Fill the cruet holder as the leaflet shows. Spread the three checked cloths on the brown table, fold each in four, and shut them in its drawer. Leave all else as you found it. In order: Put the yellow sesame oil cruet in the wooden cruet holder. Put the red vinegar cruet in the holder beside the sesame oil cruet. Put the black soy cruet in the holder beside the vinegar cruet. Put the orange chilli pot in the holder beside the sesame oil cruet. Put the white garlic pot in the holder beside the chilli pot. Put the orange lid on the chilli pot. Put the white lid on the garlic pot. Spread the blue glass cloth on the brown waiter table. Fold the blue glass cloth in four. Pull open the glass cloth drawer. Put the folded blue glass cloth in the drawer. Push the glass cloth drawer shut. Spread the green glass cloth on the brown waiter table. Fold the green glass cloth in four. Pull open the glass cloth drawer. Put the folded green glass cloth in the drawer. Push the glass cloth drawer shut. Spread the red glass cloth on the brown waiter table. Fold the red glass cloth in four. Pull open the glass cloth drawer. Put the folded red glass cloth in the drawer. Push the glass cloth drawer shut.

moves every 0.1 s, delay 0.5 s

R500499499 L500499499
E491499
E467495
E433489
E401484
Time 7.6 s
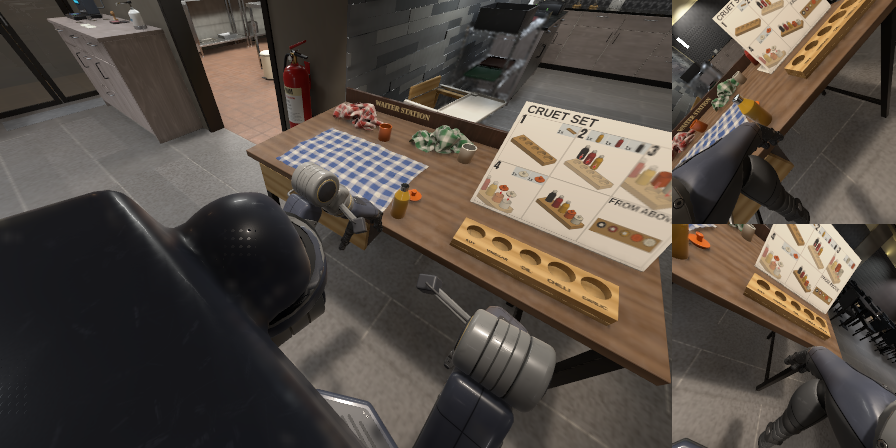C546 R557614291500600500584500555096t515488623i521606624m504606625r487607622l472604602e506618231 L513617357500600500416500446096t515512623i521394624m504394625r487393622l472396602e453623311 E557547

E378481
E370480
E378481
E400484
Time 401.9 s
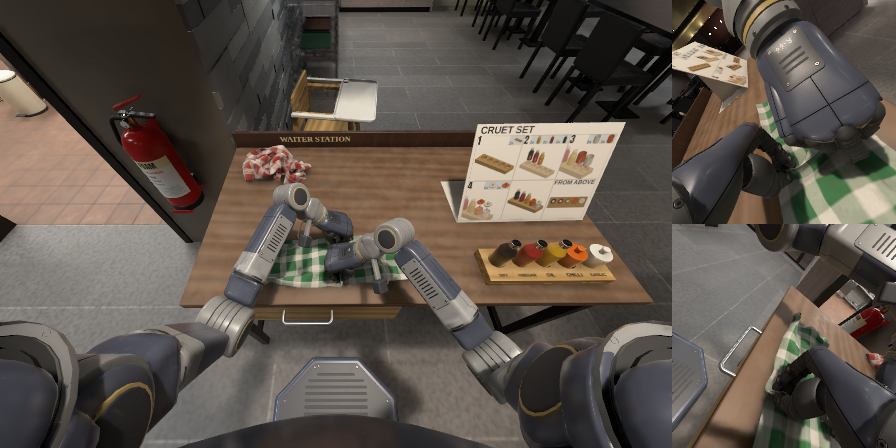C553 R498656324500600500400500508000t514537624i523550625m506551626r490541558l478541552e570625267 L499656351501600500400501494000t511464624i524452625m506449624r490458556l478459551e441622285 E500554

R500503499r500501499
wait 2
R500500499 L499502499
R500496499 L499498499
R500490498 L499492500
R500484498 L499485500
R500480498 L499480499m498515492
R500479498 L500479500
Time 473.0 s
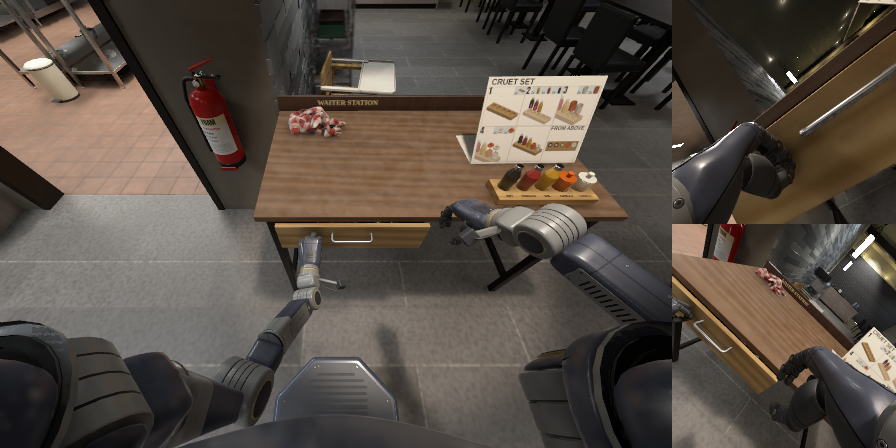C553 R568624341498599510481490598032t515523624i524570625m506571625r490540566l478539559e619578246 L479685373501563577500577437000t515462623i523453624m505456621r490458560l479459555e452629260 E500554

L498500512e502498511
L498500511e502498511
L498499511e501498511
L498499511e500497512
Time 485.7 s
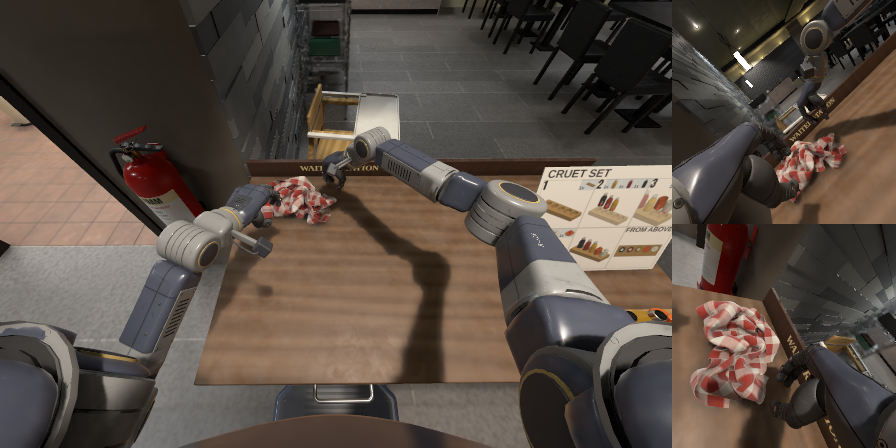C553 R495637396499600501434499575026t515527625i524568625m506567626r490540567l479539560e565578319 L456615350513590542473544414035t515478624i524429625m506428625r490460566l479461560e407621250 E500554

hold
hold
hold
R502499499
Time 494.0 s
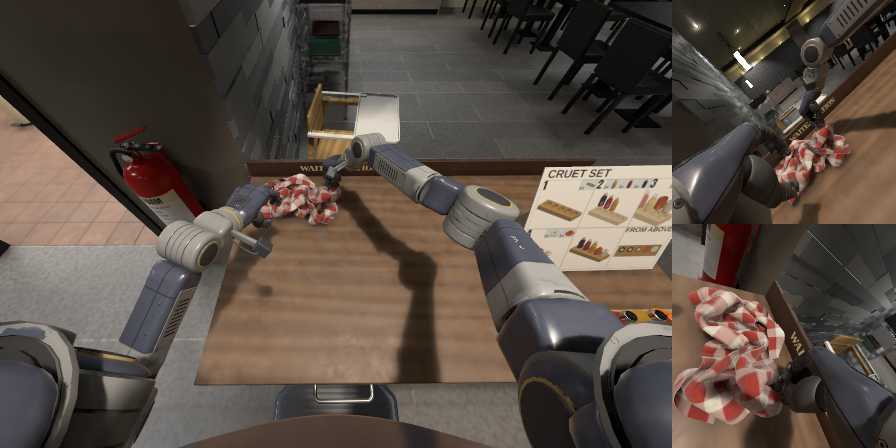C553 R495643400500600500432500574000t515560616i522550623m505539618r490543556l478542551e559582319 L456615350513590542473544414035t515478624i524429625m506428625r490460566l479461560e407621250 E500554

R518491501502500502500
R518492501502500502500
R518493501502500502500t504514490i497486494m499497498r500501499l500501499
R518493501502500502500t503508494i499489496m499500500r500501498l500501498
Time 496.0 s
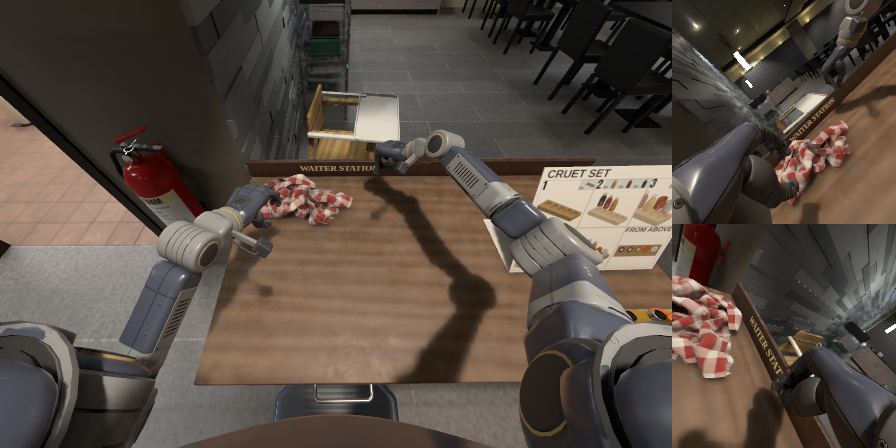C553 R533630403485597518438476575000t516553617i526551626m505543619r490541560l479540554e588588304 L456615350513590542473544414035t515478624i524429625m506428625r490460566l479461560e407621250 E500554

Rt495483504i502504501
Rt495483504
Rt494483504
R499499499t496489501i501502500m500503501
Rt500491501i500501500m501504500
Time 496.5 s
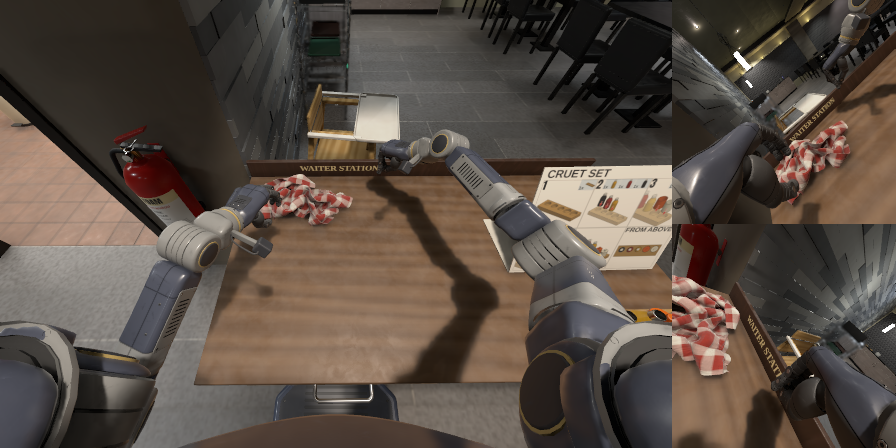C553 R534630403485597519438476575000t516552616i526550626m505543618r490541560l478540555e588588304 L456615350513590542473544414035t515478624i524429625m506428625r490460566l479461560e407621250 E500554

Rt502509497i497493498m500497497r500500498l500500499
Rt505527490i495487495m500489493r500500497l500500497
Rt506536483i494484492m499483490r500500497l501500497
Rt505524488i495489494m500488493r500500497l501501497
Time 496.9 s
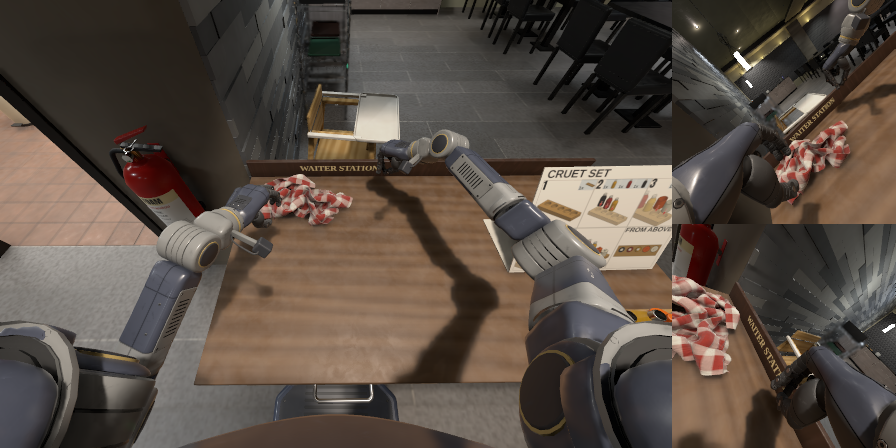C553 R534630403485597519438476575000t513538620i527552626m504552624r490540566l479539560e588588304 L456615350513590542473544414035t515478624i524429625m506428625r490460566l479461560e407621250 E500554

Rt502513494i498494497m500492496r500500497l501501497
Rt502508496i501494498m496495498l500500498
R498500499500501500500t502503498i502500500m498498498
R496500498500502500500t501490503i502512504m502509502r500500502l500500502
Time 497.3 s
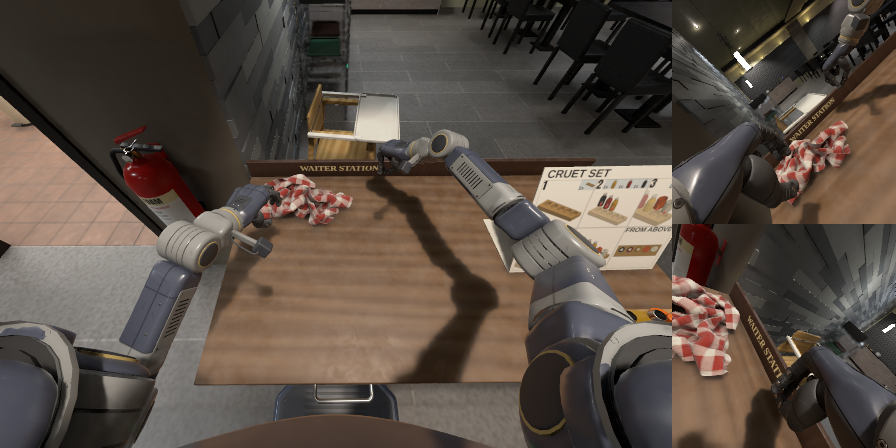C553 R534630403485597519438476575000t513542617i525544624m503550621r490540565l479539558e588588304 L456615350513590542473544414035t515478624i524429625m506428625r490460566l479461560e407621249 E500554

R493501497499503500500t500478505i503525505m501519504r500500504l500500502
R491502496498505499500t500476504i504527504m500520503r500500504
R487502496497507499500t500483503i501518502m501514502l500500502
R486502496497508499500t500493501i500510499r500500502e498492506
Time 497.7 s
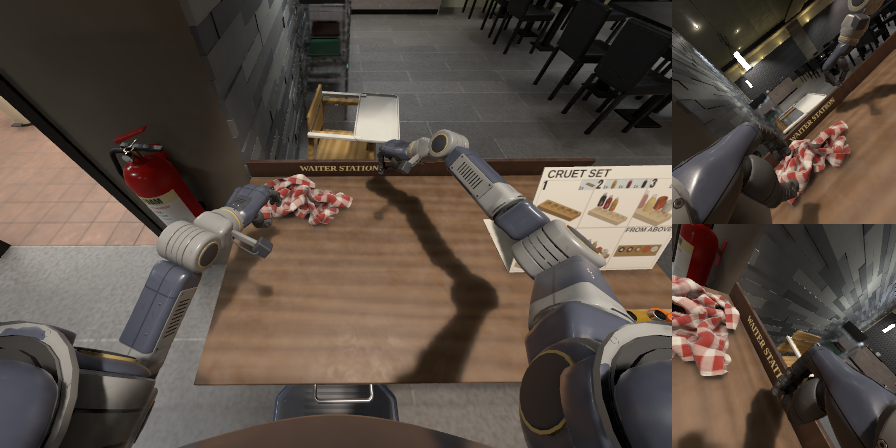C553 R534630403485597519438476575000t513546617i524543623m502549622r490540561l479540555e588588304 L456615350513590542473544414035t515478624i524429625m506428625r490460566l479461560e407621250 E500554

R485503496497508498500t501498502i498506499m502502500l500500502
R485503495497508498500i499506498
R485503495497508498500t501501501i499502498l500500501
R486503495497509498500i499499498
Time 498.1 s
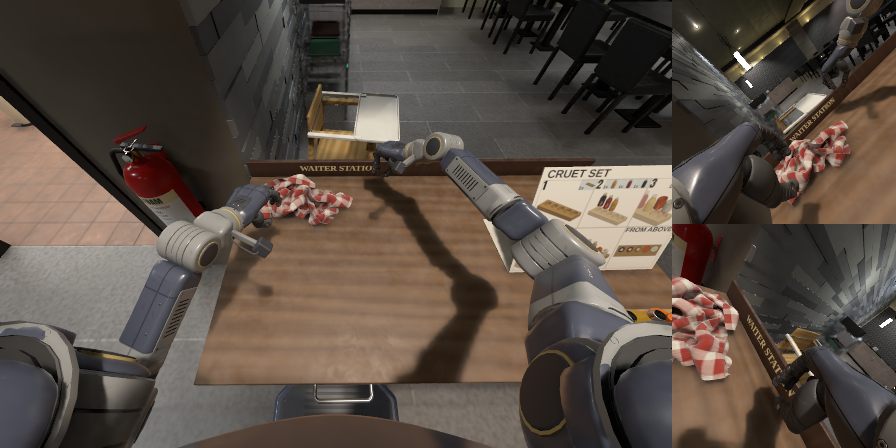C553 R531631403486597518442478578022t513528621i527562628m504566625r490540564l479540556e588587304 L456615350513590542473544414035t515478624i524429625m506428625r490460566l479461560e407621250 E500554

R485503495497509499500m500499500
R485503496497508499500
R485504495497508498500t501501501
R485504495497508498500i499500500
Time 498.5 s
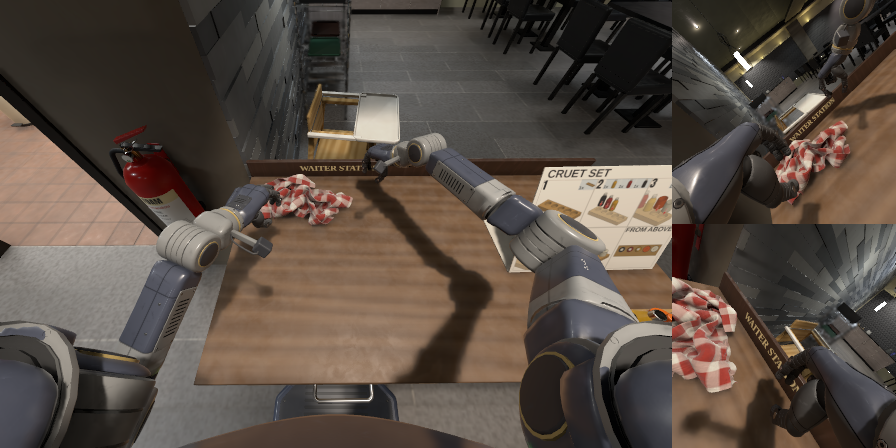C553 R525632401491599514451483586037t514520623i525572628m506572625r490540566l478539559e586584307 L456615350513590542473544414035t515478624i524429625m506428625r490460566l479461560e407621250 E500554

R486505496497508499500
R487506496497508499500
R487510496497509499500e483498508
R487513496497509499500
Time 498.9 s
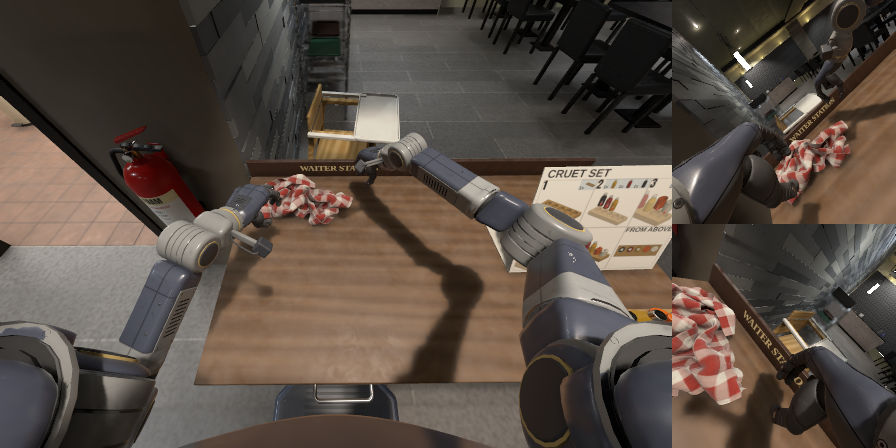C553 R519634400494599511462488592035t514521623i524571626m506572625r490540566l478539559e582584310 L456615350513590542473544414035t515478624i524429625m506428625r490460566l479461560e407621250 E500554

R488515497497508499500
R489518497497508499500
R491520497498507500500
R494521497499504500500
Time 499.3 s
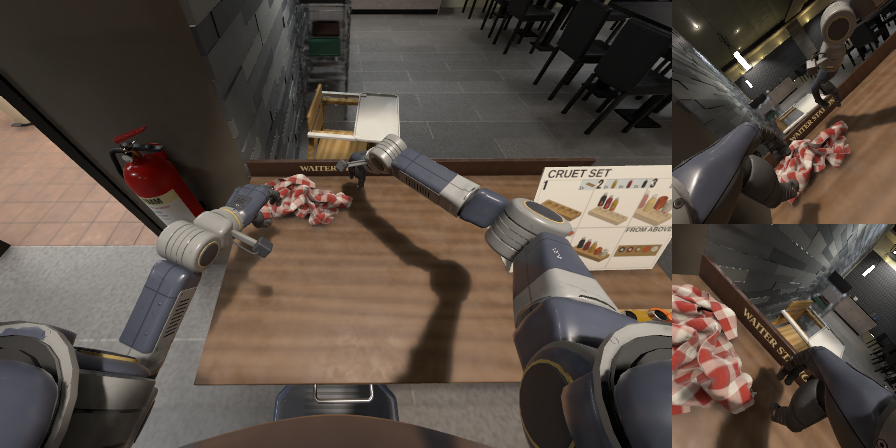C553 R513636398498600506474493596034t515522624i523571626m506572625r490540566l478539559e576584313 L456615350513590542473544414035t515478624i524429625m506428625r490460566l479461560e407621250 E500554

R498521498
R499518499
R500514499
R501509499
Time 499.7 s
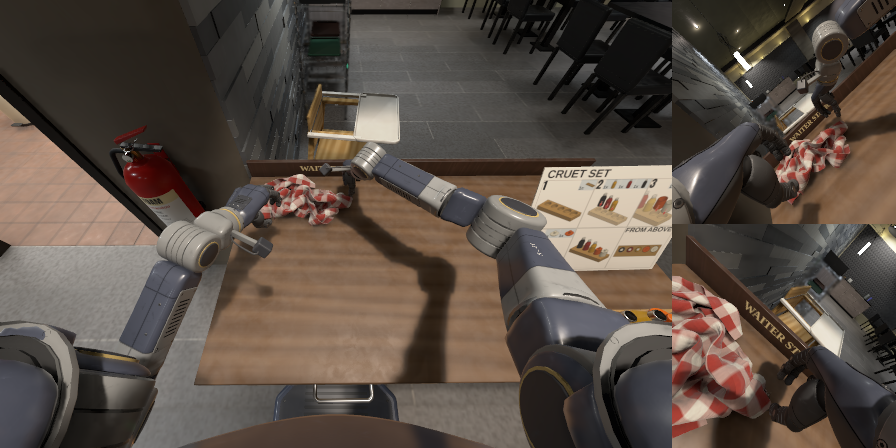C553 R507644397500600502487498599034t515522624i523571626m506572625r490540566l478539559e568585315 L456615350513590542473544414035t515478624i524429625m506428625r490460566l479461560e407621249 E500554

R501505499
hold
hold
hold
